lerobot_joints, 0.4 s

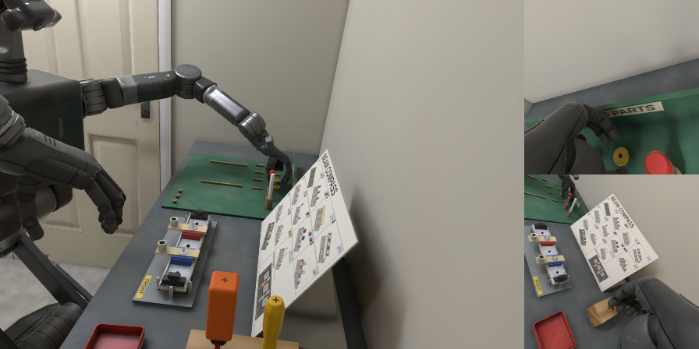R joints 109 57 -69 72 108 -92 -29, 518 -350 312, 0 0 -100, 64 77 0, 64, tips 14 7 124, 21 86 126, 4 87 125, -13 87 122, -27 89 109. L joints 109 55 -122 79 66 -54 81, 611 441 48, 8 -9 -99, -74 -67 1, 36, tips 15 -21 124, 23 -73 125, 6 -73 125, -10 -40 66, -21 -39 60. Torso joints 265. Base. Camera 846 -651 593, -23 87 -43, 94 31 11
{"right_j1.pos": 108.5, "right_j2.pos": 57.1, "right_j3.pos": -69.3, "right_j4.pos": 71.8, "right_j5.pos": 107.6, "right_j6.pos": -92.0, "right_j7.pos": -28.5, "right_grip.pos": 67, "right_thumb_x.pos": 14.4, "right_thumb_y.pos": 7.1, "right_thumb_z.pos": 124.4, "right_index_x.pos": 20.9, "right_index_y.pos": 86.1, "right_index_z.pos": 125.9, "right_middle_x.pos": 3.8, "right_middle_y.pos": 86.6, "right_middle_z.pos": 125.5, "right_ring_x.pos": -12.8, "right_ring_y.pos": 87.1, "right_ring_z.pos": 121.5, "right_little_x.pos": -27.1, "right_little_y.pos": 89.0, "right_little_z.pos": 108.9, "left_j1.pos": 108.8, "left_j2.pos": 54.6, "left_j3.pos": -121.9, "left_j4.pos": 78.8, "left_j5.pos": 66.3, "left_j6.pos": -54.4, "left_j7.pos": 81.2, "left_grip.pos": 38, "left_thumb_x.pos": 14.9, "left_thumb_y.pos": -21.3, "left_thumb_z.pos": 124.3, "left_index_x.pos": 23.5, "left_index_y.pos": -72.8, "left_index_z.pos": 125.4, "left_middle_x.pos": 6.3, "left_middle_y.pos": -72.5, "left_middle_z.pos": 125.2, "left_ring_x.pos": -9.7, "left_ring_y.pos": -40.2, "left_ring_z.pos": 66.0, "left_little_x.pos": -21.5, "left_little_y.pos": -39.3, "left_little_z.pos": 59.9, "t1.pos": 265.2, "forward.pos": 0.0, "left.pos": 0.0, "turn_left.pos": 0.0}

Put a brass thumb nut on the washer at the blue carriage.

{"right_j1.pos": 108.7, "right_j2.pos": 57.0, "right_j3.pos": -69.3, "right_j4.pos": 71.7, "right_j5.pos": 107.6, "right_j6.pos": -92.2, "right_j7.pos": -28.5, "right_grip.pos": 67, "right_thumb_x.pos": 14.7, "right_thumb_y.pos": 6.7, "right_thumb_z.pos": 124.3, "right_index_x.pos": 20.9, "right_index_y.pos": 86.0, "right_index_z.pos": 125.9, "right_middle_x.pos": 3.8, "right_middle_y.pos": 86.7, "right_middle_z.pos": 125.5, "right_ring_x.pos": -12.8, "right_ring_y.pos": 87.2, "right_ring_z.pos": 121.5, "right_little_x.pos": -27.5, "right_little_y.pos": 89.0, "right_little_z.pos": 109.0, "left_j1.pos": 107.1, "left_j2.pos": 53.9, "left_j3.pos": -123.7, "left_j4.pos": 78.3, "left_j5.pos": 65.0, "left_j6.pos": -51.6, "left_j7.pos": 83.7, "left_grip.pos": 38, "left_thumb_x.pos": 15.0, "left_thumb_y.pos": -21.1, "left_thumb_z.pos": 124.3, "left_index_x.pos": 23.5, "left_index_y.pos": -73.0, "left_index_z.pos": 125.5, "left_middle_x.pos": 6.3, "left_middle_y.pos": -72.7, "left_middle_z.pos": 125.3, "left_ring_x.pos": -10.4, "left_ring_y.pos": -40.2, "left_ring_z.pos": 65.7, "left_little_x.pos": -21.0, "left_little_y.pos": -39.3, "left_little_z.pos": 60.3, "t1.pos": 263.9, "forward.pos": 0.0, "left.pos": -0.1, "turn_left.pos": 0.0}
